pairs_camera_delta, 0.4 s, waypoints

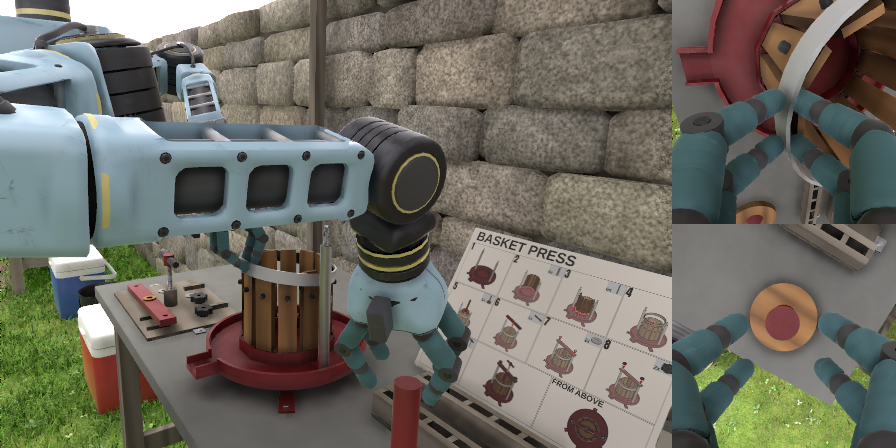R 67 142 494, 14 83 54, 90 12 -41, 45, tips 19 -31 131, 19 31 131, -19 30 131, -19 -31 132. L -167 67 908, 18 93 33, 80 -34 50, 1, tips 18 11 131, 19 -6 131, -19 -7 131, -19 10 131. Base. Camera 493, 3 -97 -22

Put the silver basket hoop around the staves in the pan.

R: position x=-1 y=+37 z=+8 rotation rx=-0.1 ry=+0.0 rz=-0.1 grip=+1 thumb thumb_x=+0 thumb_y=+0 thumb_z=+0 index index_x=+0 index_y=+0 index_z=+0 middle middle_x=+0 middle_y=+0 middle_z=+0 ring ring_x=+0 ring_y=+0 ring_z=+0 | L: position x=+0 y=+0 z=+0 rotation rx=+0.2 ry=-0.1 rz=+0.2 grip=+5 thumb thumb_x=+0 thumb_y=+1 thumb_z=-1 index index_x=+0 index_y=-4 index_z=+0 middle middle_x=+0 middle_y=-3 middle_z=+0 ring ring_x=+0 ring_y=+3 ring_z=+0 | base forward=+0 left=+0 turn_left=+0.0
